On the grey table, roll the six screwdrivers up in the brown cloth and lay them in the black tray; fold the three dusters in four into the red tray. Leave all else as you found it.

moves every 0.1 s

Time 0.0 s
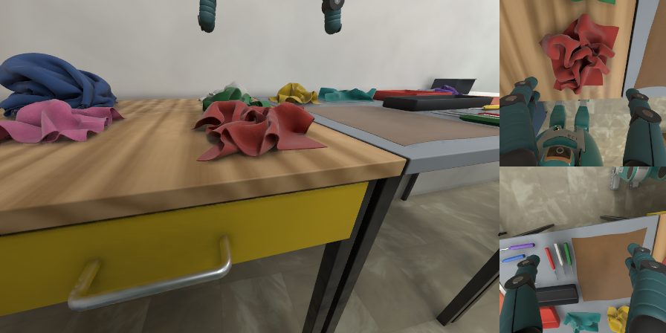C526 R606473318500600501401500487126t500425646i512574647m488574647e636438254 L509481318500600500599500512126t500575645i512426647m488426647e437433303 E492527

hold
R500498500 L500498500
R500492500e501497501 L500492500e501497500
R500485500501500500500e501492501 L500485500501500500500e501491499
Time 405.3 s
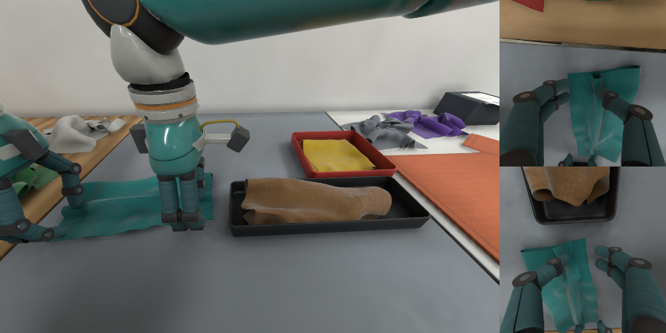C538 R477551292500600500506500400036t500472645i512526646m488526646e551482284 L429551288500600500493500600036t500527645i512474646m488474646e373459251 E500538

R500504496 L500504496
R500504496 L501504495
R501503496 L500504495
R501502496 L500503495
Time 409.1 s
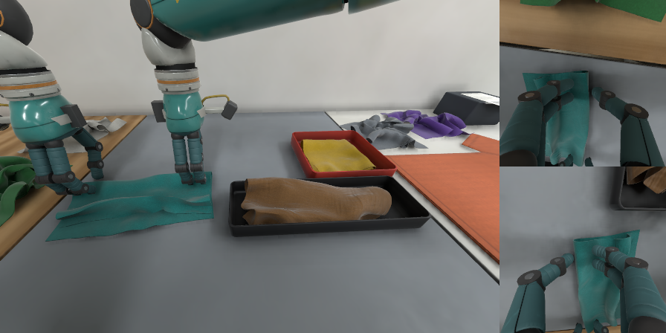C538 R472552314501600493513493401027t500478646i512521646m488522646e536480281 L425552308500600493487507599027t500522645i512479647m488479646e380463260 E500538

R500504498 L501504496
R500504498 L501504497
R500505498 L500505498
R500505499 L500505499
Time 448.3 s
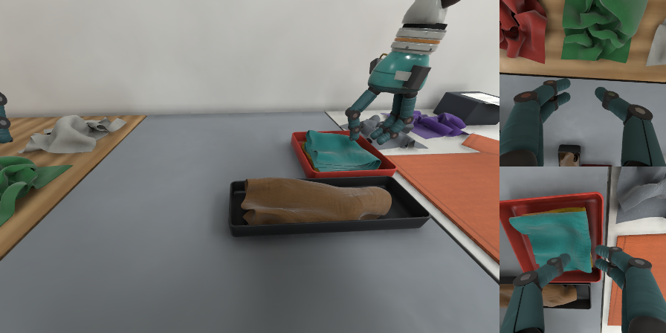C538 R560540332494600500600506506036t500473645i512526647m488526647e605473271 L407527299500600500494500600037t500527645i512474647m488474646e368447239 E500538

R496486498500501497500
R495487498500502497500
R494487497
R494490497500501498500
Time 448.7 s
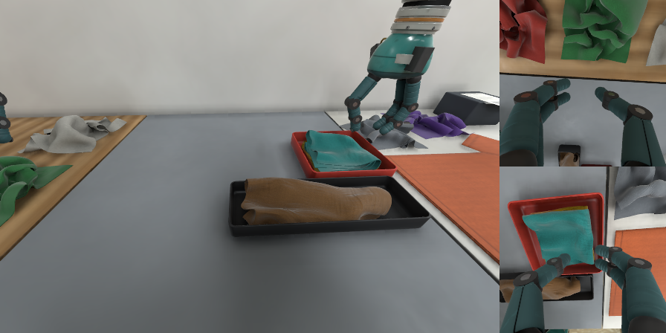C538 R558535332498600500600502504036t500473645i512526647m488526647e605469272 L407527299500600500494500600037t500527645i512474647m488474646e368447239 E500538

R496492498
R497494499
R498495500500501499500
hold
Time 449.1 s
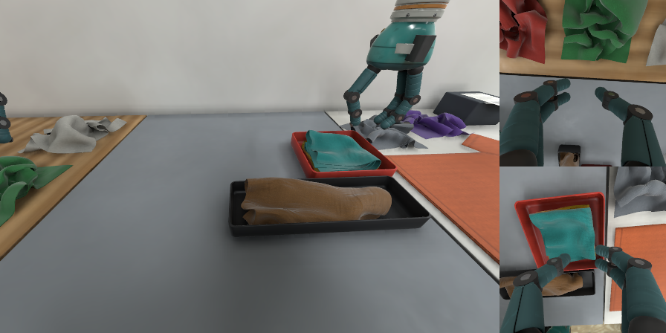C538 R557531331500600500600500503036t500473645i512526647m488526647e604468272 L407527299500600500494500600037t500527645i512474647m488474646e368447239 E500538

hold
R500500499
hold
R500500500 E502499
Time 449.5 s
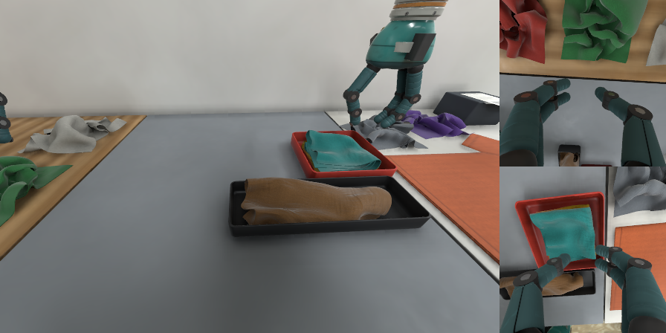C538 R557531331500600500600500503036t500473645i512526647m488526647e604468272 L407527299500600500494500600037t500527645i512474647m488474646e368447239 E500538

E518495
E547487
E581477
E609469
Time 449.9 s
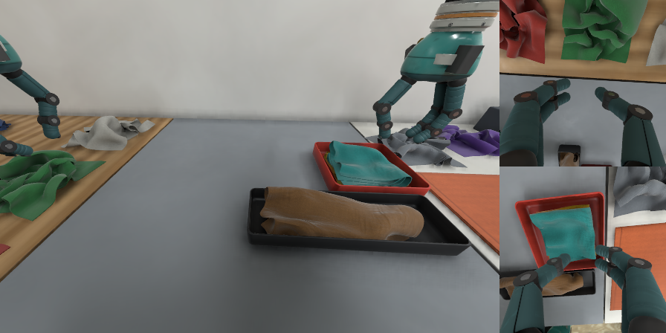C536 R569535327500600500600500491036t500473645i512526647m488526647e609471264 L417531312500600500505500600037t500527645i512474647m488474646e370451257 E509535

E624465
E622465
E602471
E568481
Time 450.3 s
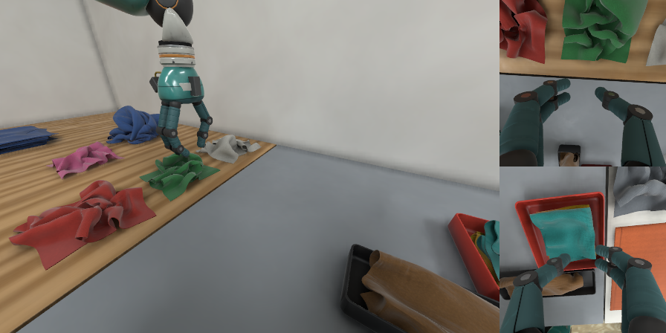C528 R608536279500600500582500443036t500473645i512526647m488526647e612473204 L469532341500600500554500584037t500527645i512474647m488474646e402452316 E539527

hold
hold
hold
hold
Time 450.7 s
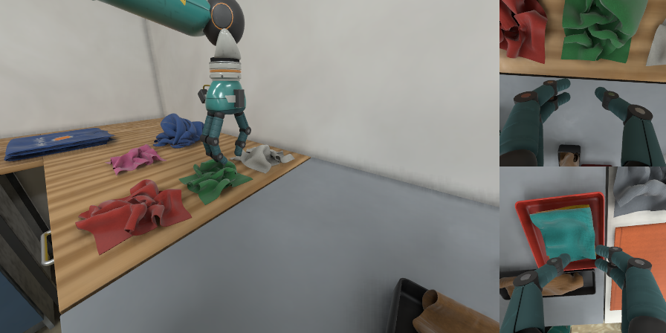C525 R615538257500600500570500429036t500473645i512526647m488526647e605475183 L490534345500600500569500573037t500527645i512474647m488474646e419454333 E546525

hold
hold
L502500507501500498500
L504500515503500497500
L506501523505500496500
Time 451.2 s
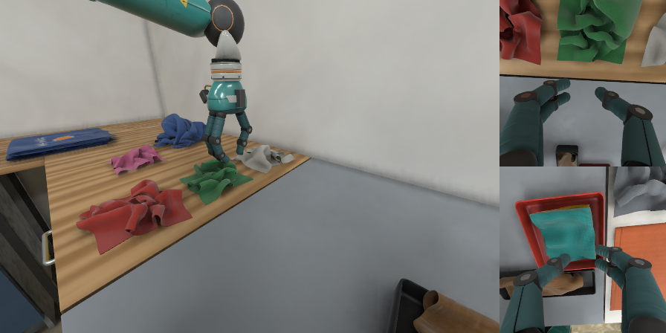C525 R616538257500600500570500429036t500473645i512526647m488526647e605475183 L492534348502600502569497573037t500527645i512474647m488474646e420454333 E546525

L508502528506500495500
L508501532506500494500
L508501532506500494500
L508501532507500494500
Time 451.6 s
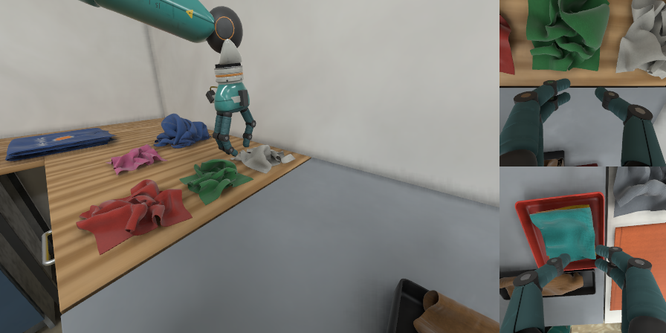C525 R616538257500600500570500429036t500473645i512526647m488526647e605475183 L495535361510599510568485572037t500527645i512474647m488474646e420456333 E546525

L509501532507500494500
L508502532507500494500e506502502
L508502531506500495500
L507500526506500495500
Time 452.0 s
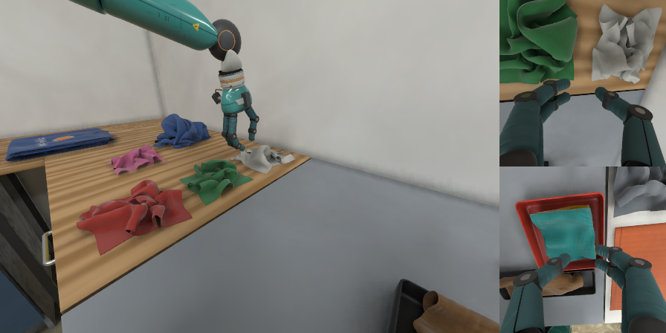C525 R616538257500600500570500429036t500473645i512526647m488526647e605475183 L500535375519596520566473570037t500527645i512474647m488474646e423457334 E546525

L505502520505500496500
L504500515503500497500
L503500511502500498500
L502500506
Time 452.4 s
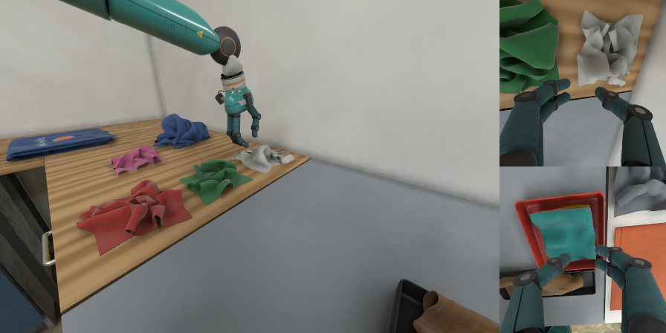C525 R616538257500600500570500429036t500473645i512526647m488526647e605475183 L502536382523594524565467568037t500527645i512474647m488474646e424459335 E546525

hold
hold
hold
L501500506501500499500
L503501514503500498500
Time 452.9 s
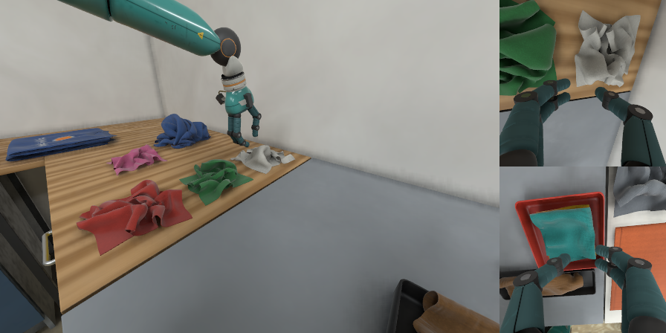C525 R616538257500600500570500429036t500473645i512526647m488526647e605475183 L502536384524594525565465568037t500527645i512474647m488474646e425459335 E546525

L505502522504500497500
L507502528505500496500
L508502531505500495500
L508502530505500495500
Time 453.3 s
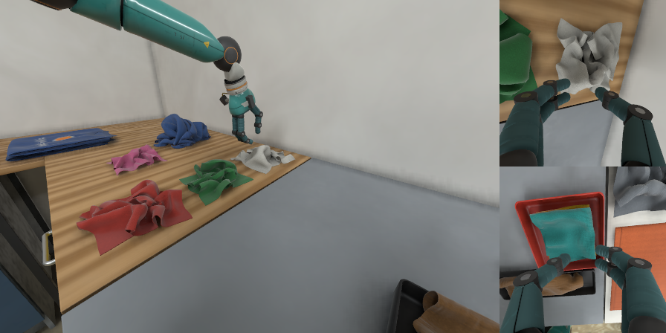C525 R616538257500600500570500429036t500473645i512526647m488526647e605475183 L505536395529590531562457565037t500527645i512474647m488474646e429463336 E546525

L506502525504500496500
L504502520504500497500
L504501515503500498500
L503500510502500498500
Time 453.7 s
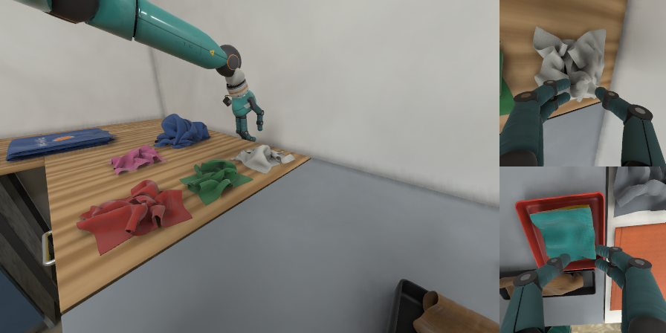C525 R616538257500600500570500429036t500473645i512526647m488526647e605475183 L508537404533587535560452563037t500527645i512474647m488474646e433466337 E546525

L501500505
hold
hold
R496498502500503500500t500504500i500495500m500495500 L502499495500500501500t500496500i500505500m500503500
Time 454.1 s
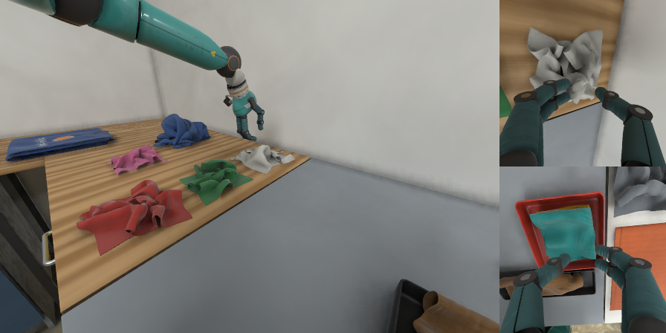C525 R616538257500600500570500429036t500473645i512526647m488526647e605475183 L508537405535587536560450563037t500527645i512474647m488474646e433467337 E546525

R492496504500508500500t500504499i500496499m500497499 L505497489499500502500m500504500
R487493506500512500500t500503500i500496500m500497500 L508494483498501503500t500496500m500504500
R483492508500515500500t500504499i500496499m500496499 L510492478497501504500t500497499i500503499
R482491509500517500500t500509497i500493498m500493498 L511492475496501504500t500499500i500501500
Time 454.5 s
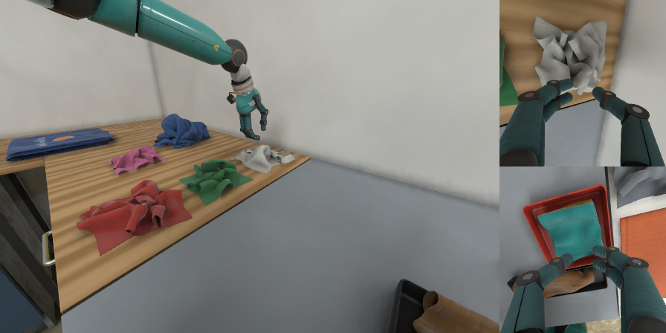C525 R610536260500600500557500418028t500477645i512522647m488522646e605474185 L511535399531589534562454563028t500523645i512479647m488478646e433464337 E546525

R482491509500517500500t500502500i500498500m500498500 L511492475496502504500
R482491509500517500500t500498501i500502501m500502501 L510492475496502504500e505490500
R482491509500517500500m500503501 L511493475496501504500
R482492509500517500500t500497501 L511494474496501504500
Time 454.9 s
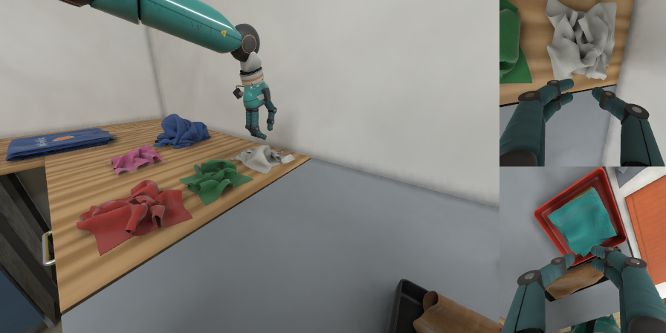C525 R602532264500600500534500406025t500479645i512521647m488521646e604473188 L516531387526592528566461564027t500522645i512479647m488478646e435460337 E546525

R483494508500517500500 L511495473496502504500
R484496508500517501500 L512496473496502504500
R484497508500517501500 L513498472496502504500
R485499508499517500500 L514499470496502504500
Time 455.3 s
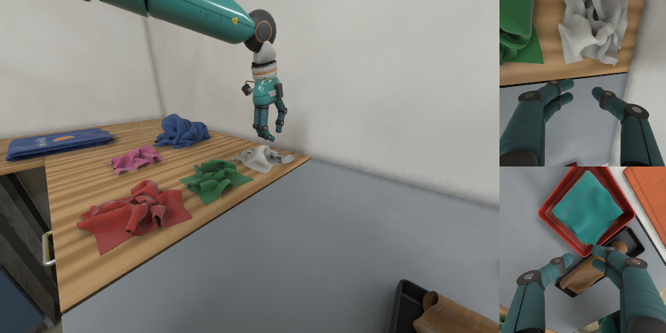C525 R595530267500600500509500400027t500477645i512521647m488521646e603472192 L520530375521595522570469564027t500522645i512479647m488478646e439459337 E546525

R485500508499517500500 L513500470497502503500
R486501508500517500500 L513501470496502503500
R486501508500517500500 L513501470496502504500
R486501508500517500500 L514500469496502504500
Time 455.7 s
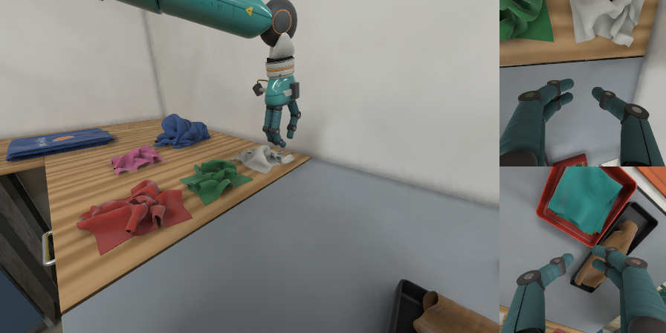C525 R589530271500600500483500401027t500477645i512521647m488521646e602473197 L526530362517597517574476563027t500522645i512479647m488478646e444459337 E546525

R485501507500517500500 L514501469496502504500e516496500
R485500507500517500500 L513501470496502504500
R485500508500517500500 L513500470496503504500
R485499508500517499500 L513499470497503504500
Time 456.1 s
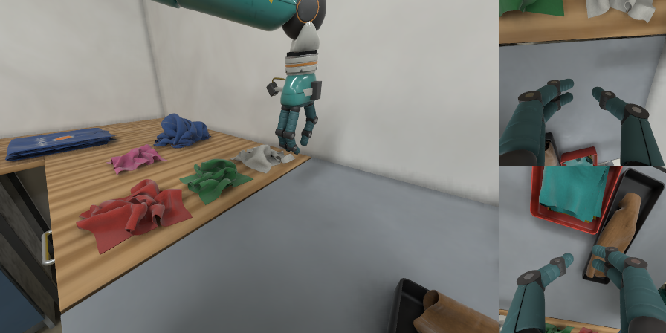C525 R582530274500600500458500409027t500477645i512521647m488521646e600474201 L531530348511599511577484562027t500522645i512479647m488478646e451457337 E546525

R485501508500517500500 L513501470497502504500
R485501508500517500500 L513501469496502503500
R486501508500517500500 L514500470496502503500
R486501507500517500500 L514500470496502504500
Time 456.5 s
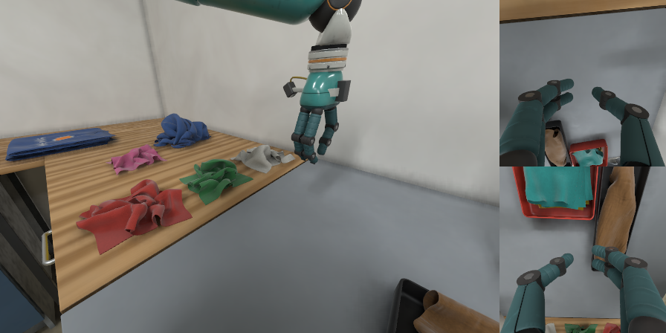C525 R576530278500600500437500423027t500477645i512521647m488521646e598474206 L536530334506600506580492560027t500522645i512479647m488478646e459458336 E546525

R486501507500517500500 L513501470496502504500
R488501507500514500500 L511501475497502503500
R490500505500511500500 L509500481498501502500
R493500504500508500500 L506500486498501502500
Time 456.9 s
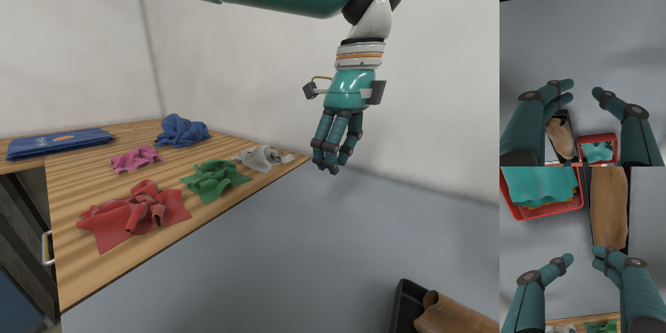C525 R571531281500600500421500438027t500477645i512521647m488521646e596475210 L541530323501600501581498558027t500522645i512479647m488478646e467459334 E546525

R495500503500506500500 L504500490
L502500495
L501500498
hold
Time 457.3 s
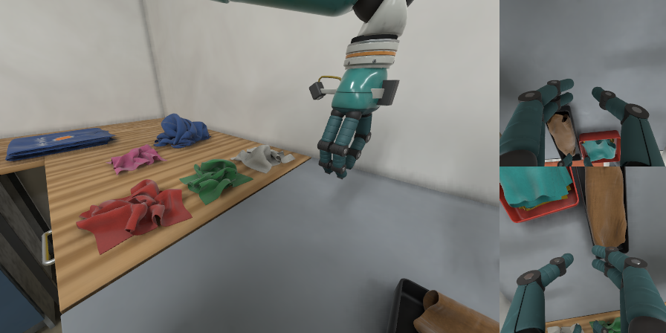C525 R569531281500600500418500443027t500477645i512521647m488521646e595475211 L542530320500600500582500557027t500522645i512479647m488478646e469459334 E546525

hold
E498500
E481507
E451519
E419531
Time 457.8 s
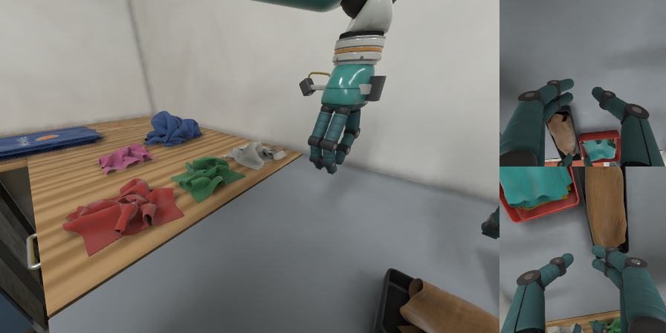C526 R567530284500600500421500439027t500477645i512521647m488521646e596475215 L538530322500600500579500561027t500522645i512479647m488478646e465459332 E544526

E397539
E395540
E414533
E447521
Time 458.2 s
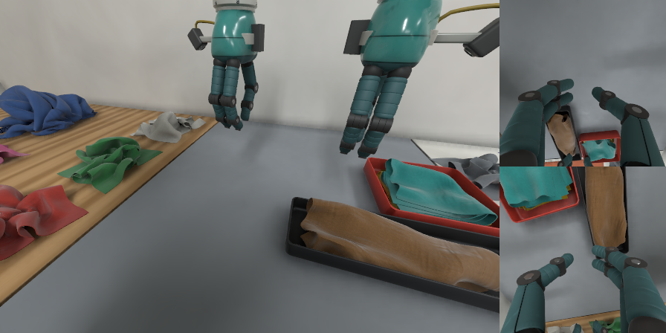C534 R537526308500600500451500413027t500477645i512521647m488521646e591471256 L496526332500600500549500587027t500522645i512479647m488478646e424455312 E517536

hold
hold
hold
hold
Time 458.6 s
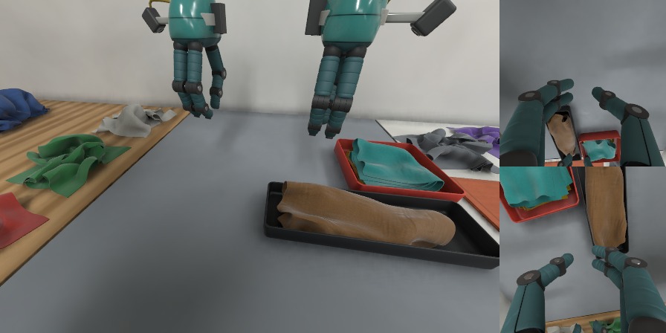C538 R526526312500600500466500406027t500477645i512521647m488521646e588471269 L481526328500600500534500594027t500522645i512479647m488478646e414455297 E512538

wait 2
B499501500
B493504501
B482511503
B470518506
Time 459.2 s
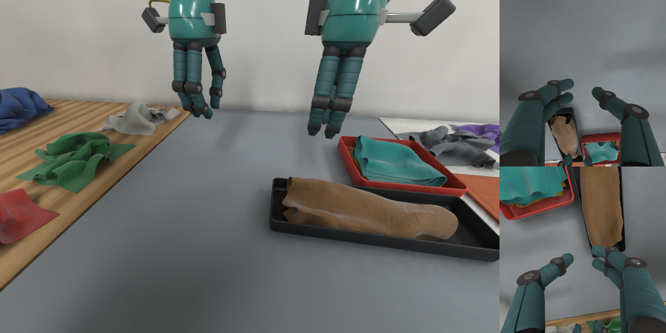C538 R527527311500600499466499406027t500477645i512521647m488521646e589471269 L482526327499600500534500594027t500522645i512479647m488478646e415455297 E512538

B460524507
B453528508
B449530509
B448531509
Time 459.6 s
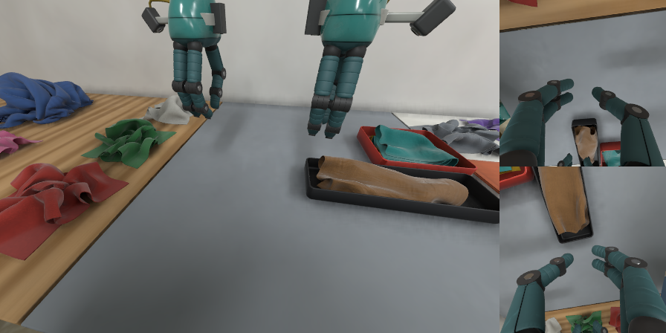C538 R525528311500600500467500406027t500477645i512521647m488521646e590472271 L480528327500600500533500594027t500522645i512479647m488478646e416456298 E512538

B449531509
B453528508
B460524507
B469519505
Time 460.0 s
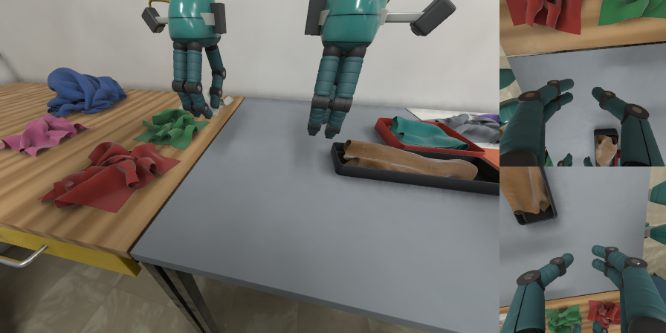C539 R527528312500600500464500407027t500477645i512521647m488521646e590473270 L482528329500600501536499593027t500522645i512479647m488478646e416457301 E512538

B480512503
B492505502
B499502501
B501503500
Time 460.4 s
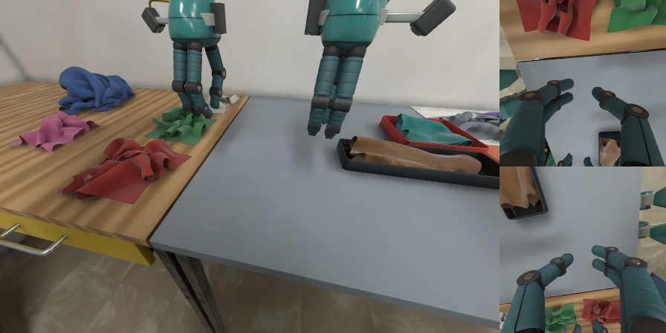C539 R526528312500600500465500406027t500477645i512521647m488521646e587472269 L482528329500600500535500594027t500522645i512479647m488478646e414456299 E512538

B501506500
B500509502
B499513502
B499515502
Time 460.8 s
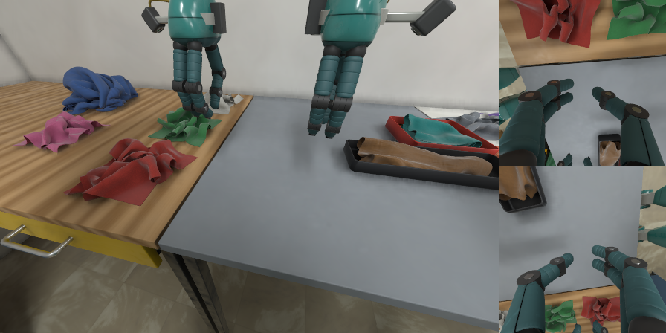C538 R527523309500600500466500406027t500477645i512521647m488521646e589468266 L482523326500600500534500594027t500522645i512479647m488478646e415452295 E512538

B500518503
B500520503
B500523503
B500525504
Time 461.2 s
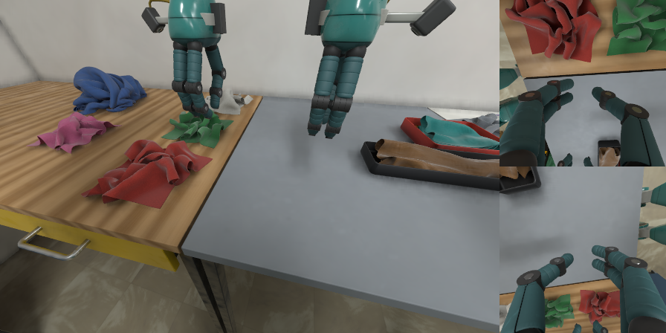C538 R523528312500600500466500406027t500477645i512521647m488521646e586472269 L479527329500600500534500594027t500522645i512479647m488478646e413456297 E512538

B500527504
B499528504
B499530505
B500532505
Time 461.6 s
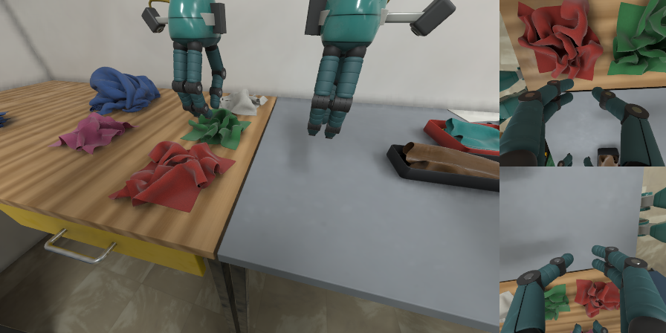C538 R525524313500600500466500406027t500477645i512521647m488521646e588469269 L480524329500600500534500594027t500522645i512479647m488478646e415453298 E512538

B500534505
B500536505
B500537506
B500537506
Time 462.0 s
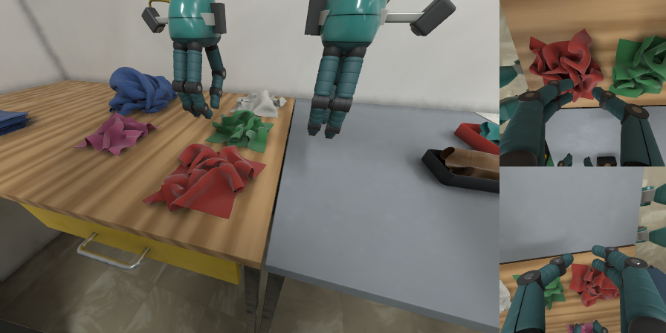C538 R525529312500600500466500406027t500477645i512521647m488521646e589473268 L480528328500600500534500594027t500522645i512479647m488478646e415457297 E512538

B500538506
B500539506
B500540506
B499540506
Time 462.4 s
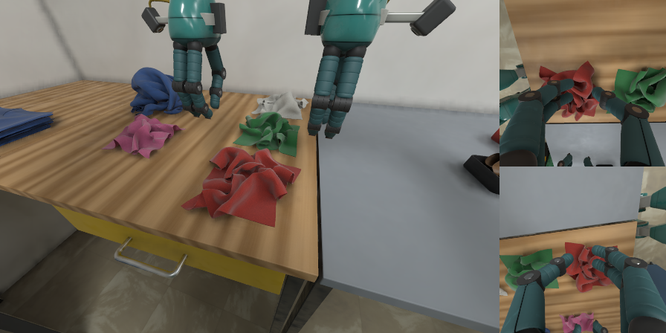C538 R526527315500600500466500406027t500477645i512521647m488521646e589471271 L481527331500600500535500594027t500522645i512479647m488478646e416455300 E512538

B499539506
B500539506
B500539506
B500538505
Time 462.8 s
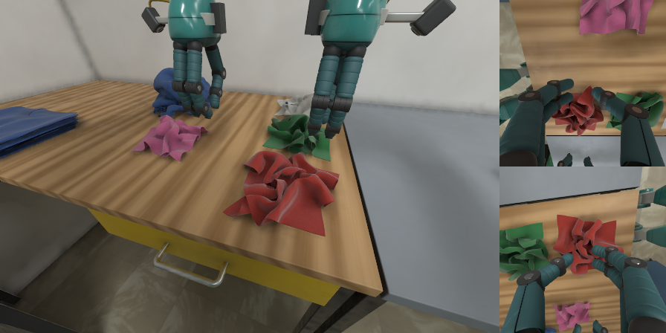C539 R526529312500600500465500406027t500477645i512521647m488521646e586473268 L481529329500600500536500593027t500522645i512479647m488478646e413457299 E512538

B500537505
B500537506
B500536506
B500534505
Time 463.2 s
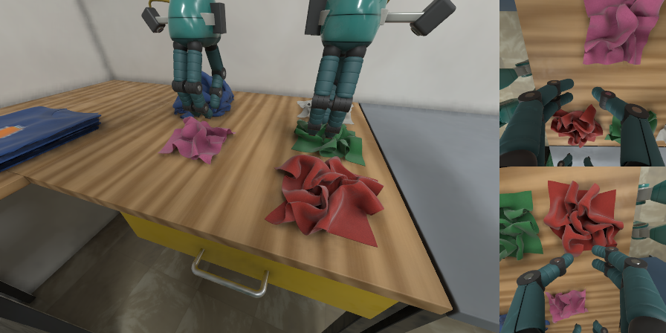C538 R524526314500600500466500406027t500477645i512521647m488521646e588471271 L480526331500600500535500594027t500522645i512479647m488478646e414455300 E512538

B500533505
B500531505
B500529504
B500527504
